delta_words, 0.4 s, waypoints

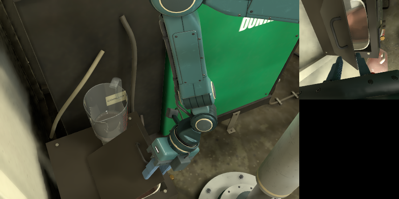R 22 729 308, -45 87 -20, 79 49 35, 35. Camera 821, 1 81 59, 100 -1 0

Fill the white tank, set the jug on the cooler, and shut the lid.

R right 23 down 47 away 9 tipnear 1 tipleft 2 close 1
